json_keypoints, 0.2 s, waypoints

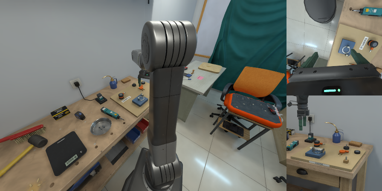R 475 201 264, 0 0 -100, 0 100 0, 110. Base. Camera -93 31 658, 73 26 -63, 34 -94 0
{"arm": {"points": [474.7, 201.7, 384.4, 475.0, 136.4, 264.5, 475.0, 266.4, 264.3]}, "base": [0.0, 0.0, 0.000]}

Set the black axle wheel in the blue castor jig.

{"arm": {"points": [476.9, 201.5, 383.4, 476.9, 136.4, 263.4, 476.9, 266.4, 263.3]}, "base": [85.6, -19.5, -0.002]}
